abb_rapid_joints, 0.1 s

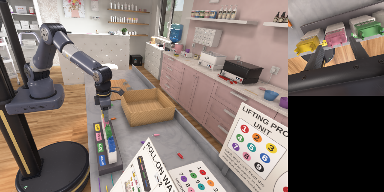R joints 52 52 57 1 72 -52, 420 -452 175, 1 1 -100, 1 -100 -1, 60. Torso joints 581. Base. Camera 350 -1112 645, 34 81 -47, 93 -36 7
MoveAbsJ [51.7,51.9,56.5,0.6,71.6,-52.2], vmax, fine, tool0;
g_MoveTo 60.2;
Set_torso [580.6];
Set_base [0.0,0.0,0.0];

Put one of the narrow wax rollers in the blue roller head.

MoveAbsJ [49.7,48.6,54.9,-1.5,78.3,-55.0], vmax, fine, tool0;
Set_base [-0.1,-0.2,0.0];
